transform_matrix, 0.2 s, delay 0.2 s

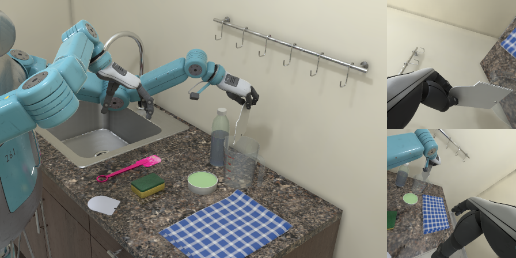R 405 60 375, 0 0 -100, 100 0 0, 96, tips 15 -12 123, 21 106 124, 4 106 125. L 735 342 286, 39 47 -79, -89 40 -21, 0, tips 13 -41 123, 21 -50 125, 5 -54 126. Camera 639 -1095 950, -4 88 -47, 100 7 4
right matrix: 0.000 1.000 -0.001 0.405 1.000 0.000 0.000 0.060 0.000 -0.001 -1.000 0.375; gripper: 0.096; thumb: 0.015 -0.012 0.123; index: 0.021 0.106 0.124; middle: 0.004 0.106 0.125
left matrix: -0.216 -0.895 0.391 0.735 -0.791 0.395 0.467 0.342 -0.572 -0.209 -0.793 0.286; gripper: 0.000; thumb: 0.013 -0.041 0.123; index: 0.021 -0.050 0.125; middle: 0.005 -0.054 0.126

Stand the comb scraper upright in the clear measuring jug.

left matrix: -0.172 -0.875 0.452 0.737 -0.803 0.390 0.450 0.340 -0.571 -0.286 -0.770 0.238; thumb: 0.022 -0.077 0.102; index: 0.018 -0.022 0.108; middle: 0.005 -0.039 0.117
